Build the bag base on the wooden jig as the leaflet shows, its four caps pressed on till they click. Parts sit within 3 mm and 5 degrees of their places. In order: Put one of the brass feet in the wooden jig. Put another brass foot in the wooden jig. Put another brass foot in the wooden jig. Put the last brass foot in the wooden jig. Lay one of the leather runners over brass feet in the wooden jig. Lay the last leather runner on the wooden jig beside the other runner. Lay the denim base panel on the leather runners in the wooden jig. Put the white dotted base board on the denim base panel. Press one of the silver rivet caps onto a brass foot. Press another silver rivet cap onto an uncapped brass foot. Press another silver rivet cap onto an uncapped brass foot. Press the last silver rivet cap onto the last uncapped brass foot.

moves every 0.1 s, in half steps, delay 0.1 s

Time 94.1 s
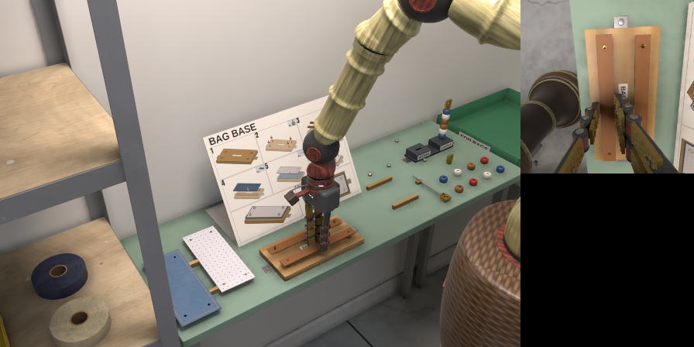C534 R529730512500600500448500585023e572568487

R502506501
R502504501
R502502501
hold
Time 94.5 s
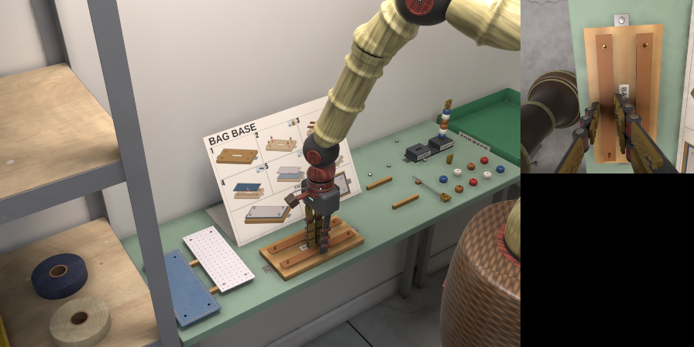C534 R528731512500600500447500585023e572570488

hold
hold
R504498500501500498510
hold
hold
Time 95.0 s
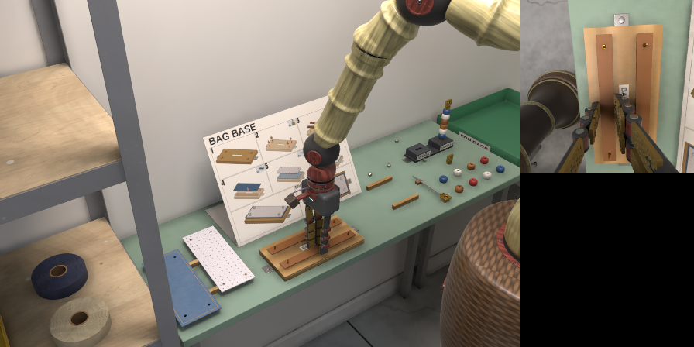C534 R529731512500600500448500585023e571570487

hold
hold
hold
R500494500500498500503
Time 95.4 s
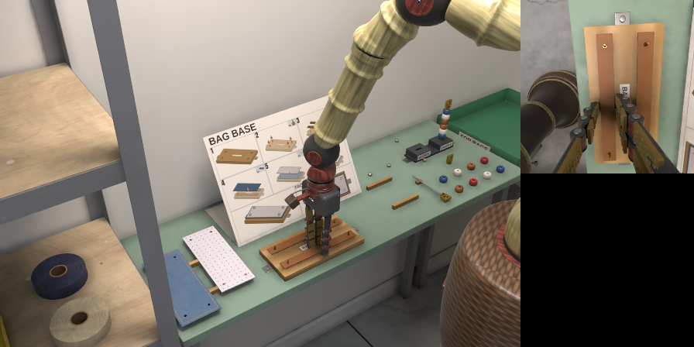C534 R529731512501600500448500585034e571570487

R496476499500496500500
R489456496500494500507
R472456485499482502500
R452474475500470500510
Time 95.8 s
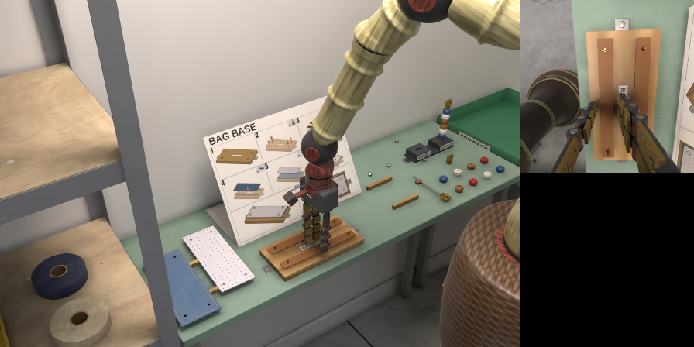C534 R527726511501600500444500583041e573566485

R439488470500466500500
R435492469500464500509
R438490467499464502500
R439490468499464502510
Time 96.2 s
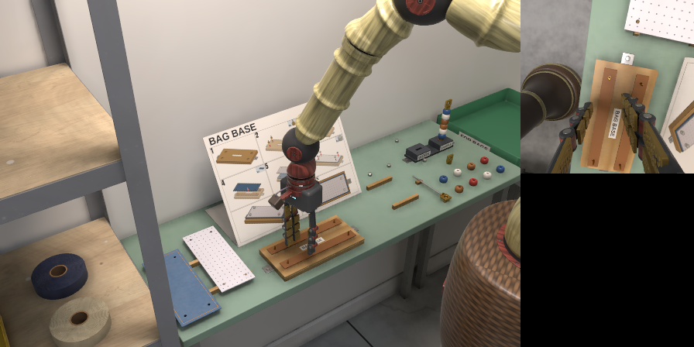C534 R513724504501600501425500566053e567568480

R441490471497464501500
R440492473497464501511
R435492473499464502500
R437494474500464500510
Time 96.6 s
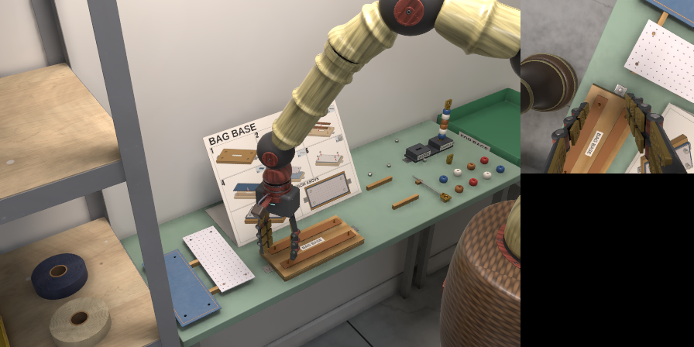C534 R500722498501600500410501544067e560571476

R436494477499464502500
R435496479499464502509
R434496481499464502500
R434496483499466502510
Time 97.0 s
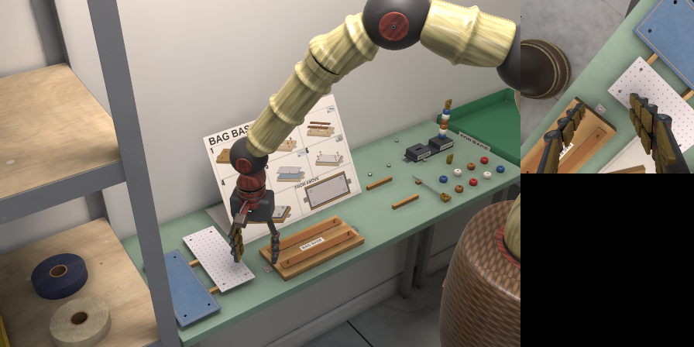C534 R486722493501600500402501518080e553577473

R436498484499466502500
R435500486499464502510
R433502489499464502500
R433502491499464502510
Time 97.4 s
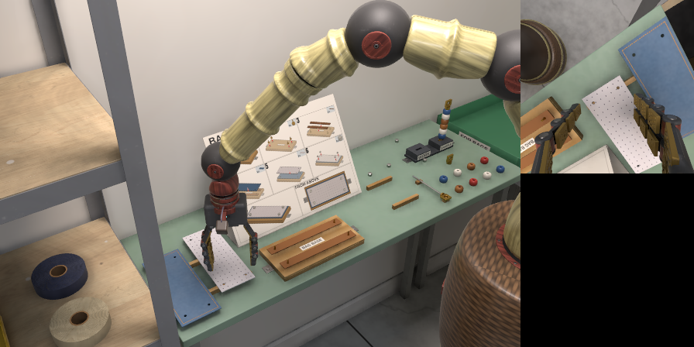C534 R471723490501600500400501492093e546584471

R433502491499464502500
R433502491499464502511
R433502491499464502500
R433502491499466502507
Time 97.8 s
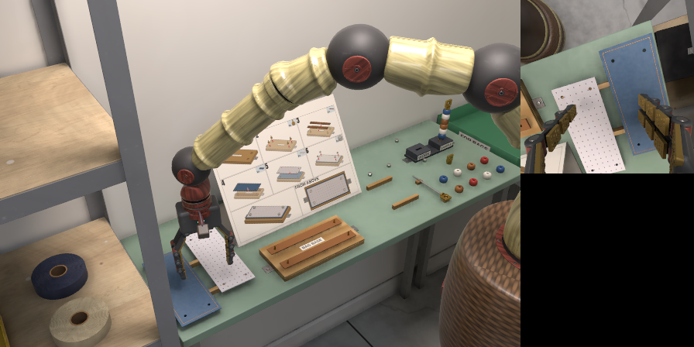C534 R458724488501600500405501469103e540591471

R443510493499470502500
R459516495499478502500
R480512497501488503500
hold
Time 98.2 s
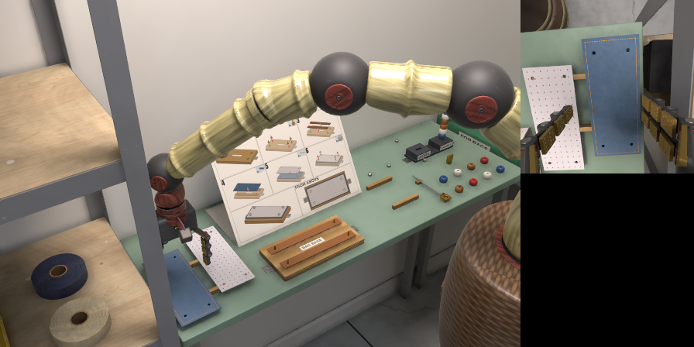C534 R444727486502600500414501448110e533604470

R504496501
R506496502499500502500
hold
hold
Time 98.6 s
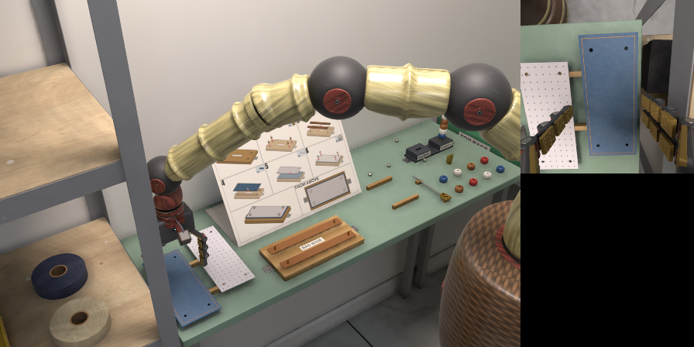C534 R444727486500600500415501447110e534603470

R497514497
R493530495
R495538496
R498532499
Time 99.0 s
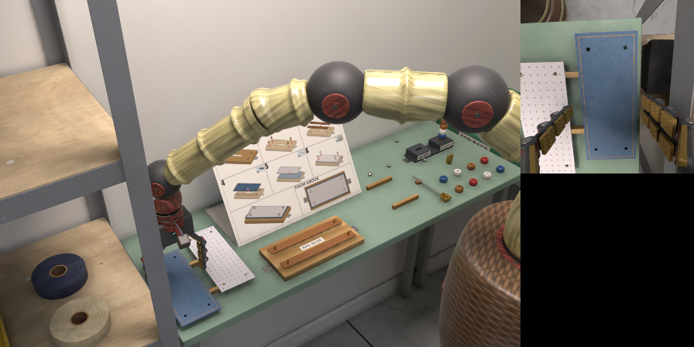C534 R443732486501600500415501447110e532609469

R503516499
R504502500
hold
R504496500500500500484
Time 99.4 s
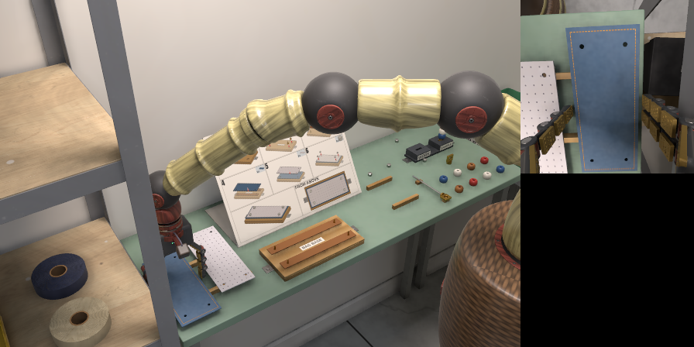C534 R442736485500600500415500447110e531610469

hold
hold
hold
hold
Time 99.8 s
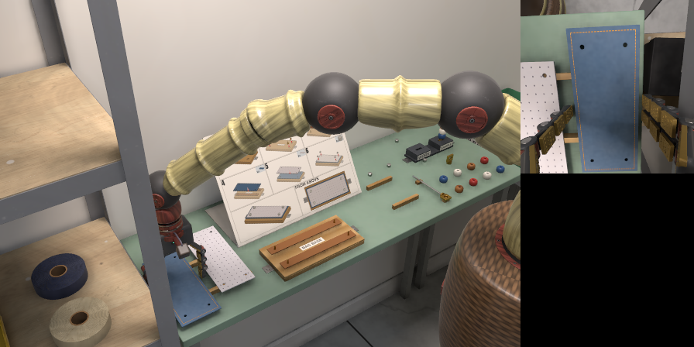C534 R442736485501600500415501447108e531611469

hold
hold
hold
R504496501500500500493
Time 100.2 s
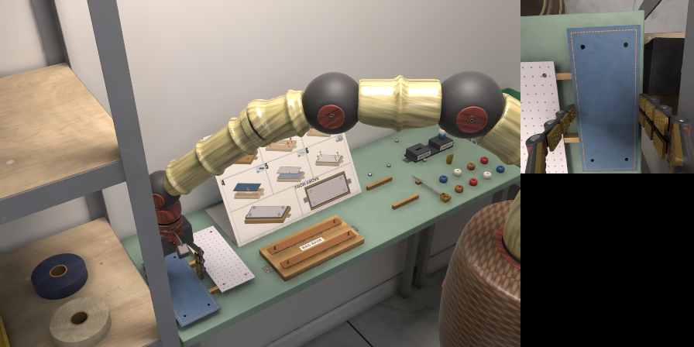C534 R442736485501600500415501447099e531611469

R504496501499500502504
hold
R504496501500500500500
hold
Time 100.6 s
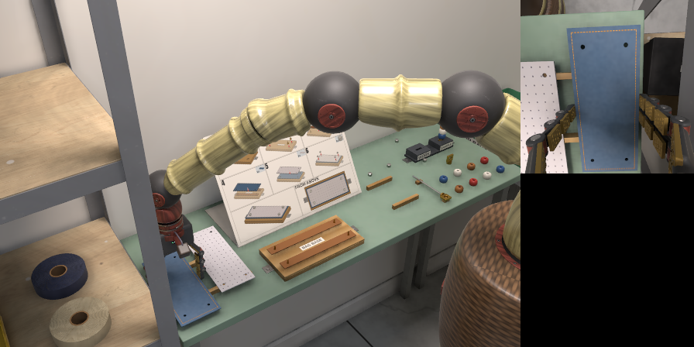C534 R443736486500600500415500448099e531611470

hold
hold
R506470500500502500500
R513448499500506500500
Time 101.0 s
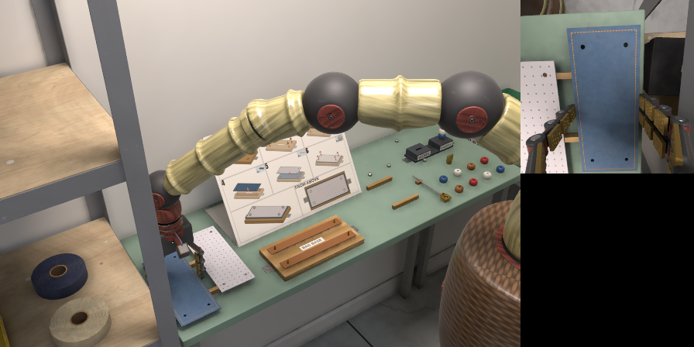C534 R443735486501600500415501448099e532609469

R538444502499516502500
R568462502500528500500
R580476505500536500500
R577482506499538497500
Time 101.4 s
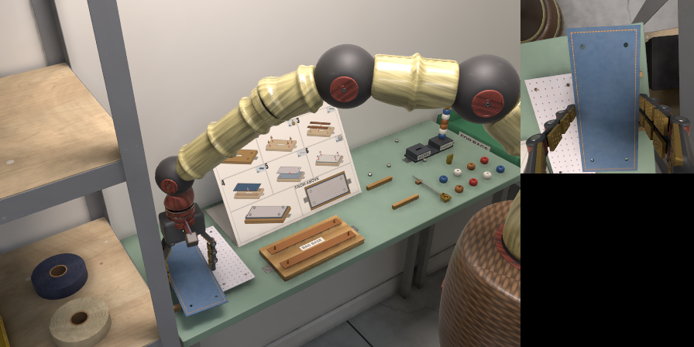C534 R454726486499600500407499464099e539594469

R577488506499536497500
R578488504499536497500
R580486505501536498500
R578486509501536498500
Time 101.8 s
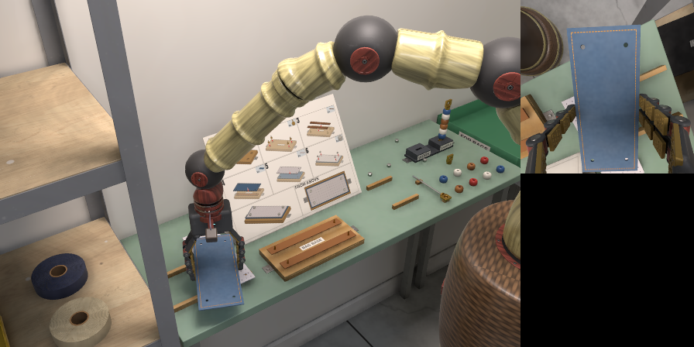C534 R470724487500600500400500491099e546584470

R576488514501536498500
R575490518499538497500
R571492521499538497500
R570494525501536498500
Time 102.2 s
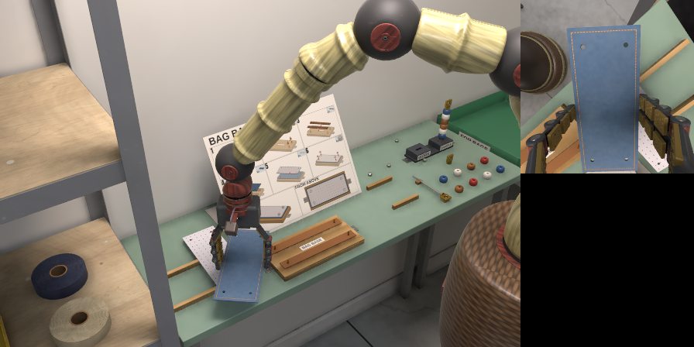C534 R485723490500600499402500518099e554576473

R570496529500536500500
R570496531500536500500
R566496536501536498500
R564498540501536498500
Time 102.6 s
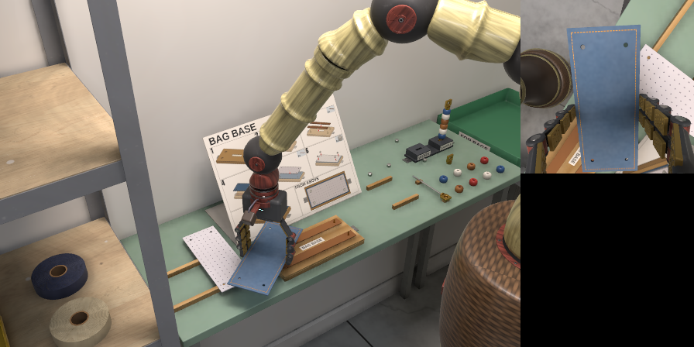C534 R499723497500600499410500544099e561571476

R562500545501536498500
R563502548500536500500
R560502549500536500500
R560502549501536498500
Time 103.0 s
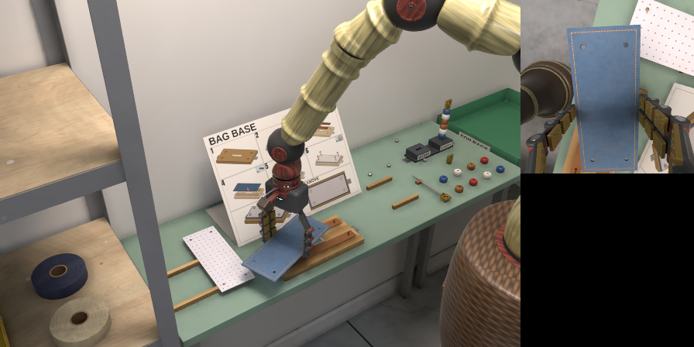C534 R512724507500600499425501566099e567569483

R559502548501536498500
R559506546501536498500
R546516537502528501500
R531526525502518501500
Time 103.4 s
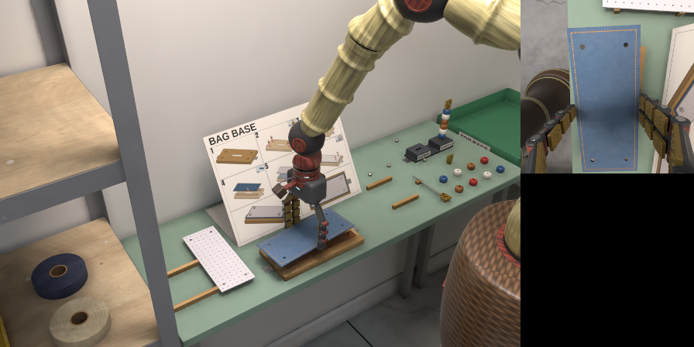C534 R523726517500600499444501583099e571568489

R517520513
R505506504500502500500
hold
hold
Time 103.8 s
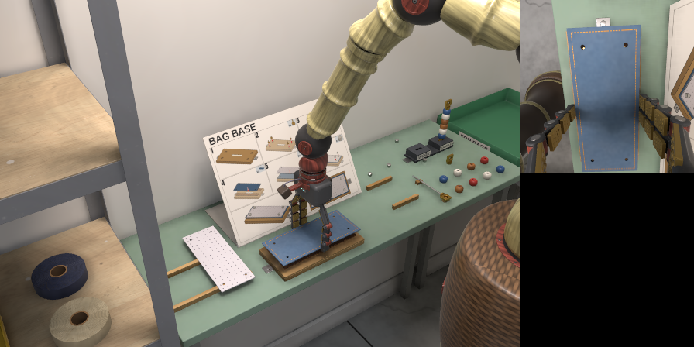C534 R524729518500600499447501585099e571570490

hold
hold
hold
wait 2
R504498501
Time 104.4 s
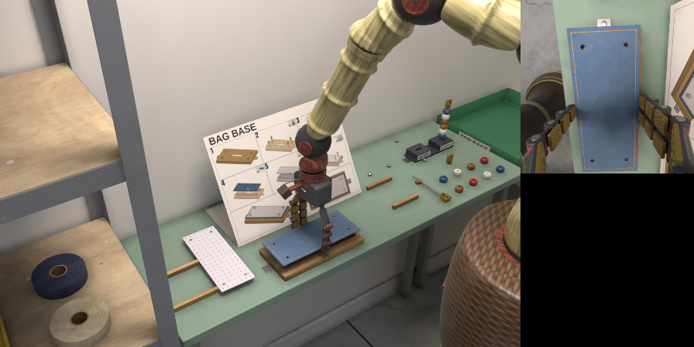C534 R524729518500600499447501585099e571570490

R504502501
R504506501
R504508501
R502508501
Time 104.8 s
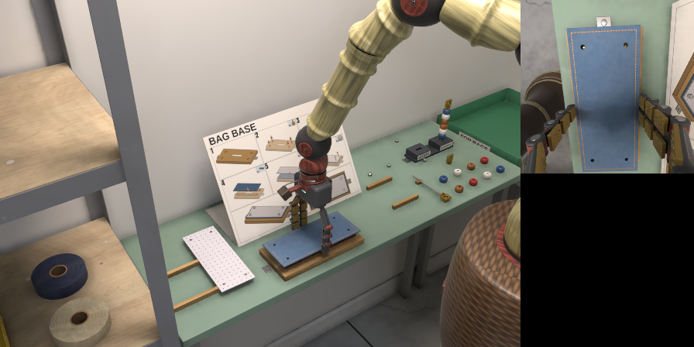C534 R525731518500600499447501585099e570571491

R503506499
R503506499
R502506501
R502504501
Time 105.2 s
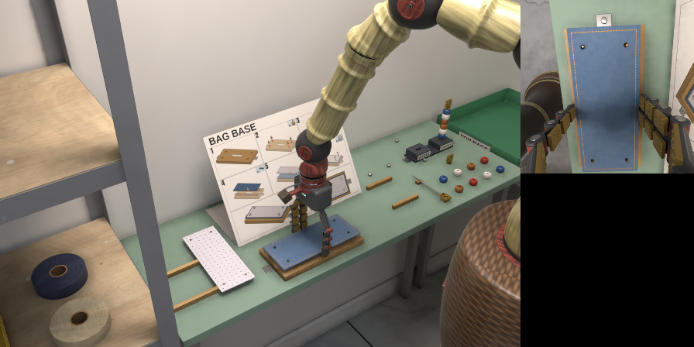C534 R525733518500600499447501585099e569573491

hold
hold
hold
R502496501500500500510
hold
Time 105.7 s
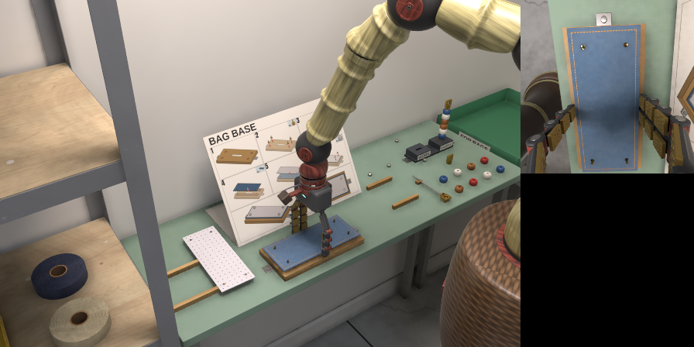C534 R525733518500600499447501585099e569573492

hold
hold
hold
hold
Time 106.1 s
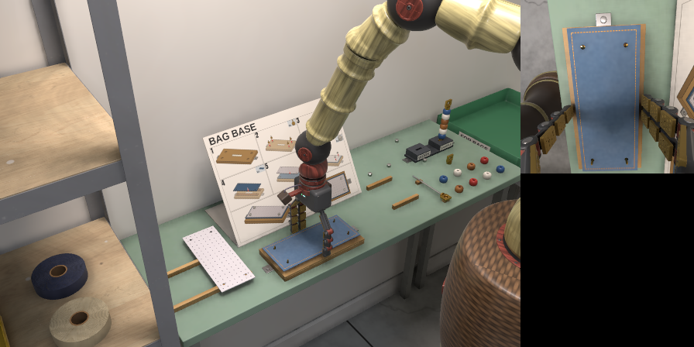C534 R524733518500600499447501585109e569573492

R500486500500498500500
R494464498500494500500
R482454495500486500500
R469464492500474500500
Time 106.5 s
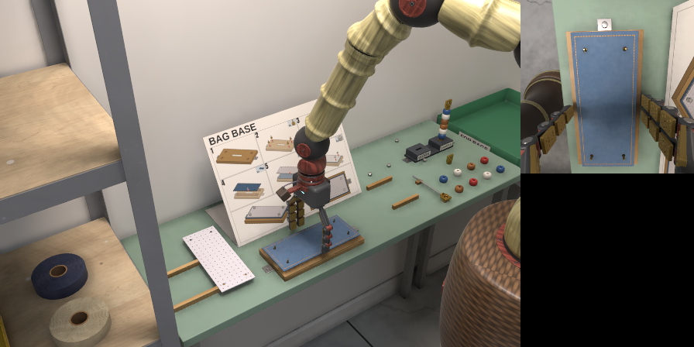C534 R522728518500600499443501582109e571570490

R457478490500464500500
R452486490500462500500
R450486490500462500497
R453486488500462500500
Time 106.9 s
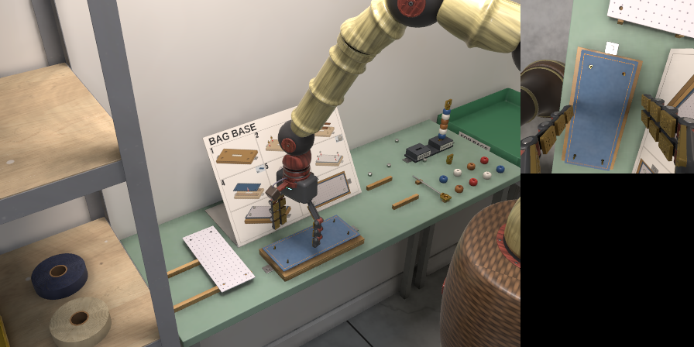C534 R512725516501600500423501564109e567571487

R453486488499462502500
R455488489499462502500
R455490489499462502500
R450490490499464502500
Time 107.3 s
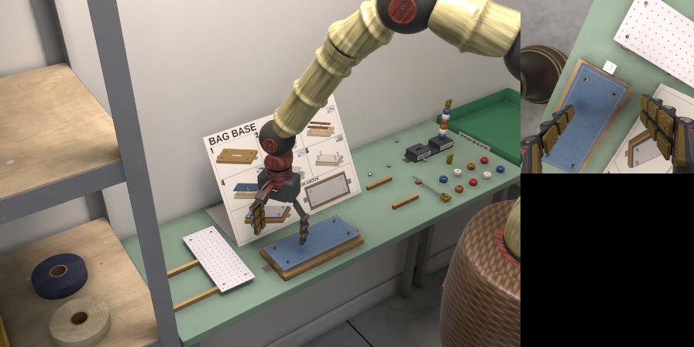C534 R502723513501600500408501539106e562572485

R452492490499464502500
R452494490500462500500
R452494490500462500500
R453496488499462502500
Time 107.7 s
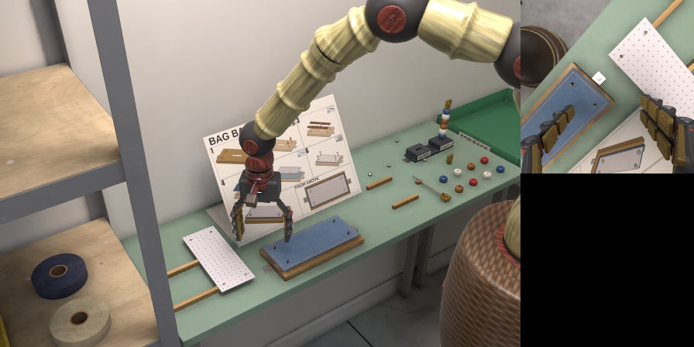C534 R491722511501600500401501513106e557576483

R453498488499462502500
R453498488499462502500
R455500489499462502497
R452500490499462502500
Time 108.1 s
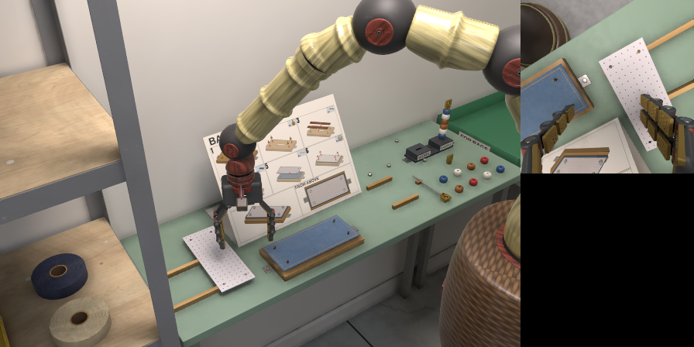C534 R480722508501600500401501484106e552581482

R452500490499464502500
R453500488501464503500
R457504490501464503497
R465512491499470502500
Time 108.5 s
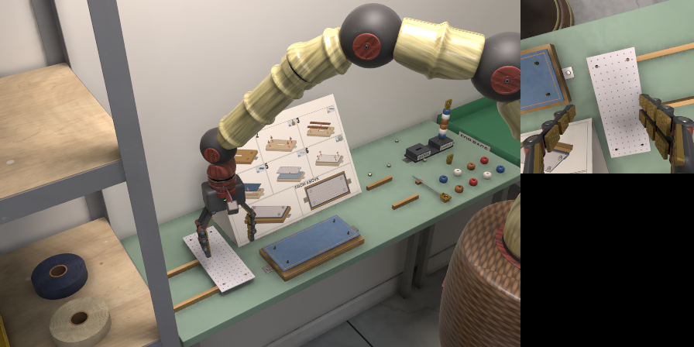C534 R470723506501600500409501458102e547586480

R476516495499478502500
R490508498
hold
hold
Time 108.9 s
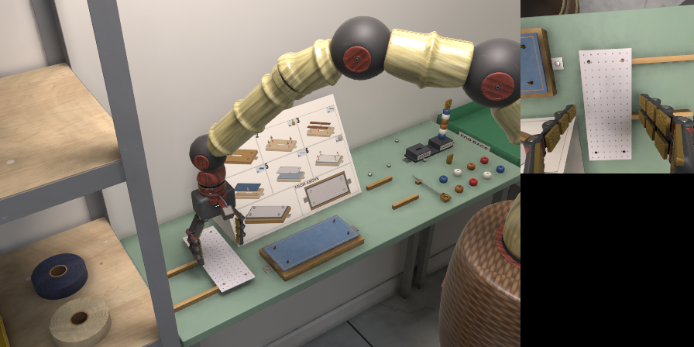C534 R466726505500600500414500449102e544590480

hold
R502496501500500500500
R500498500
R502512501
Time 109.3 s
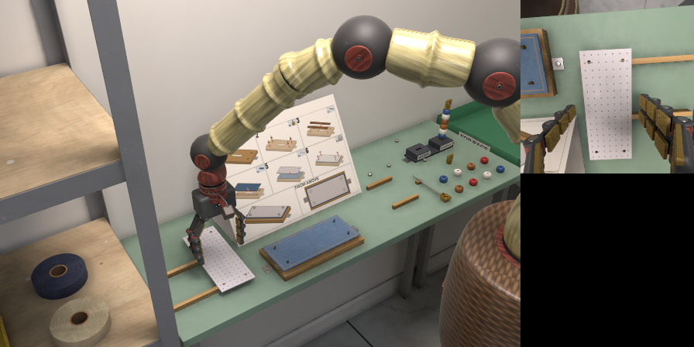C534 R466726505500600500414500449102e544590480

R502530501
R504538501
R502534501
R502520501
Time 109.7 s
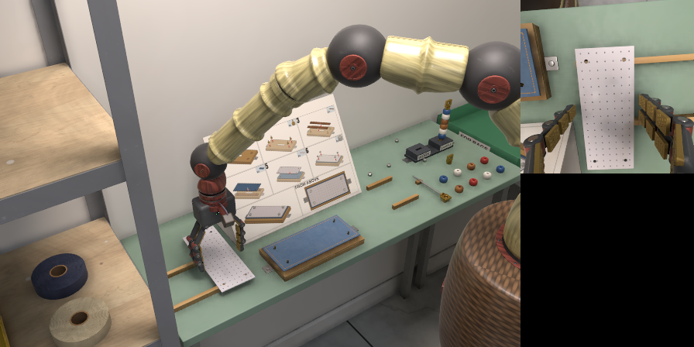C534 R466733505500600500414500449102e542595481

R504506500
hold
R504494500500500500484
hold
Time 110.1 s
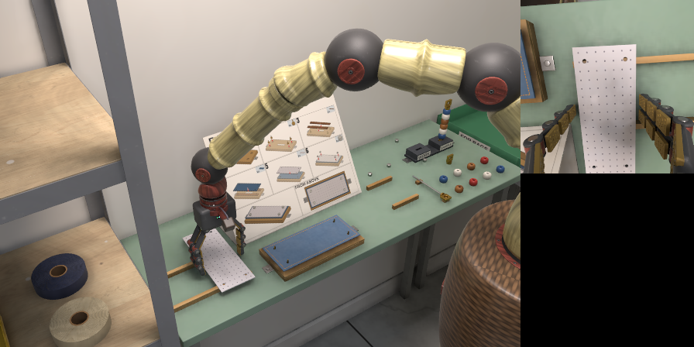C534 R466735505500600500414500449102e542596481

R502496501
hold
hold
hold
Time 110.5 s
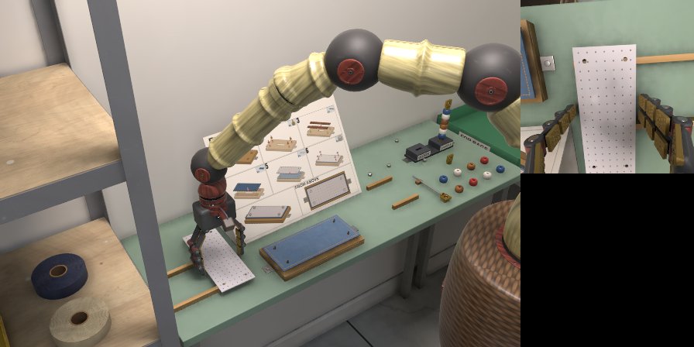C534 R466735505501600500414501449099e542596481

hold
hold
hold
R502496501500500500493
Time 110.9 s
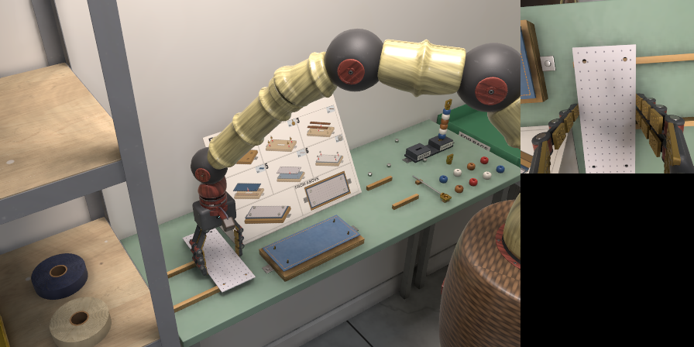C534 R466735505501600500414501449091e542596481

R502496501500500500504
hold
hold
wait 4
R505472498
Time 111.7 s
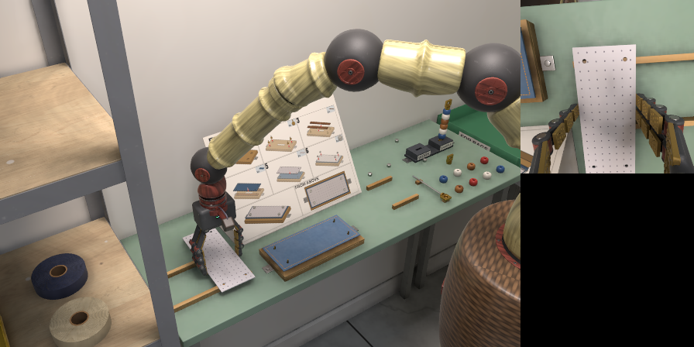C534 R466735505501600500414501449091e542596481

R509450488499502502500
R520444460499508502500
R536460428500514500500
R543474410501516498500
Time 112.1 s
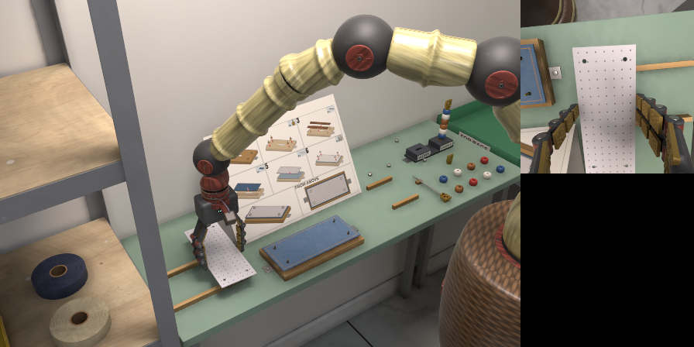C534 R470726497499600500411499454091e546586476

R546482408501520498500
R550486425499526497500
R554486448498532499500
R554488476498536499500
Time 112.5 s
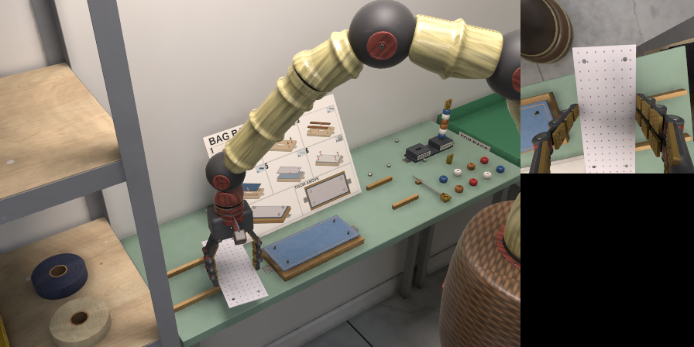C534 R480723481500600501404500471091e551577467

R553492497498538499500
R547494512498536499500
R544496519500536500500
R542496525501536498500
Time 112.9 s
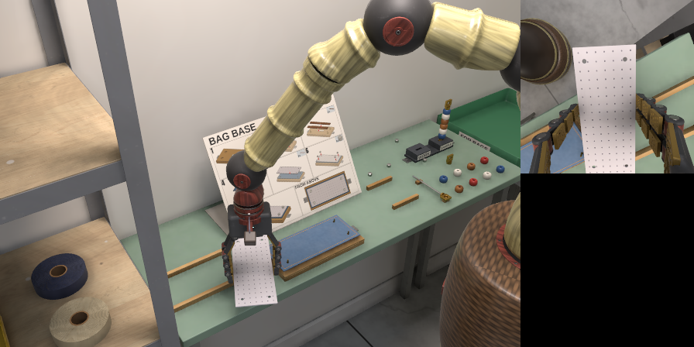C534 R489722482500600500400500498091e556573468

R544496530501536498500
R544498536500536500500
R541498539500536500500
R539498543500536500500
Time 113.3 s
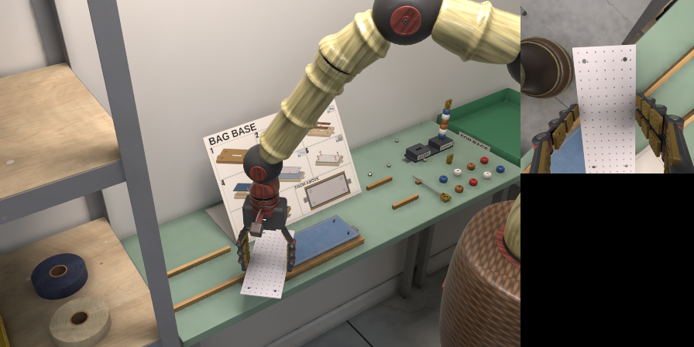C534 R497723488500600500402500522091e559571471

R539498543501536498500
R540498545500536500500
R540498545500536500500
R541500544500536500500
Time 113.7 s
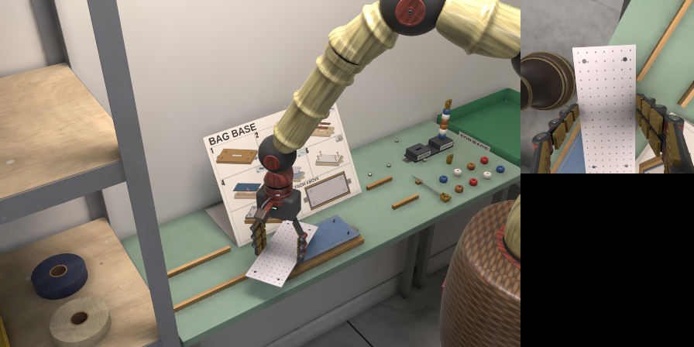C534 R506723499500600499413501550091e564569478

R539498543503536499500
R539498545503536499500
R541498544500536500500
R541498544500536500500
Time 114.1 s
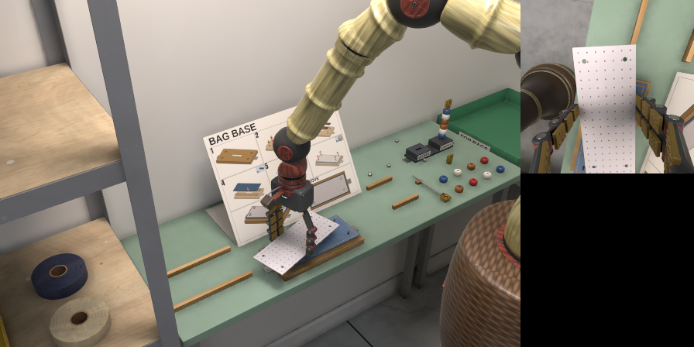C534 R513723507500600500428500569091e567568481

R539500543500536500500
R532514534501528498500
R523526524501518498500
R512520513502510501500
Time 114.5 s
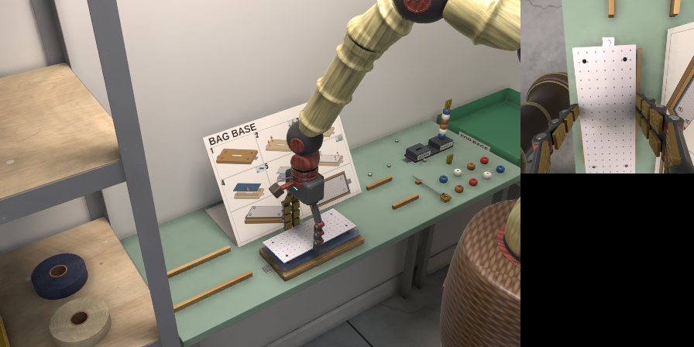C534 R520727515500600499446501584091e569569488

hold
hold
hold
hold
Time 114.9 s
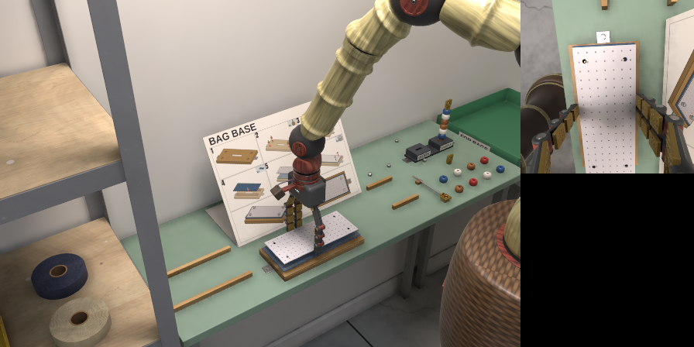C534 R520728516500600500448500585091e570570488

R502498501
hold
hold
hold
R503498499
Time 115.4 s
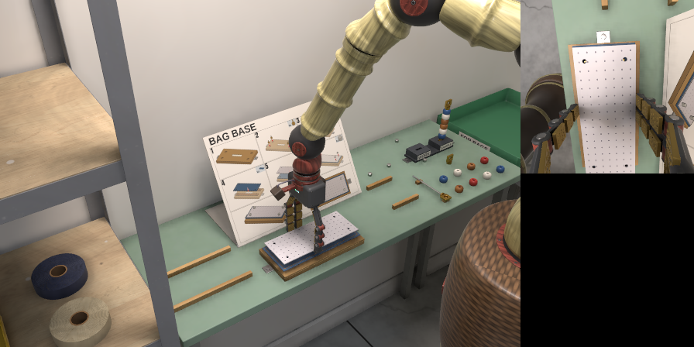C534 R520728516500600500448500585091e570570488

R503504499
R503506499
R502506501
R502506501
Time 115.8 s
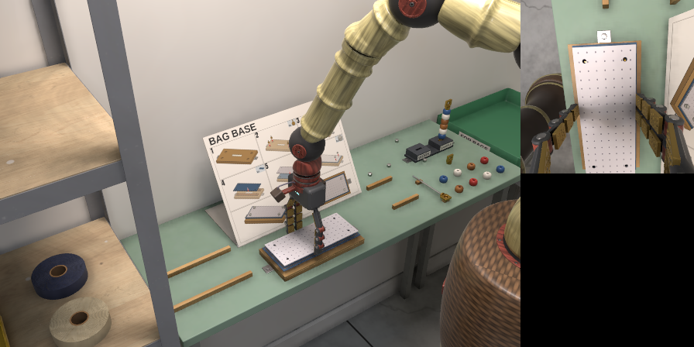C534 R520730516500600500448500585091e569571489

R504506501
R504504500
hold
hold
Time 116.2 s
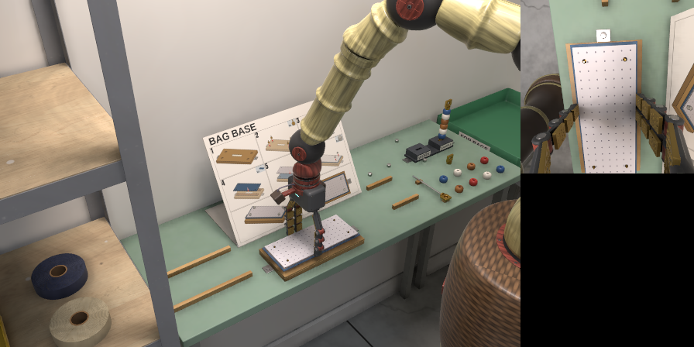C534 R520731516500600500448500585091e568572489

hold
hold
R502496501498500499510
hold
R502498501500500500500
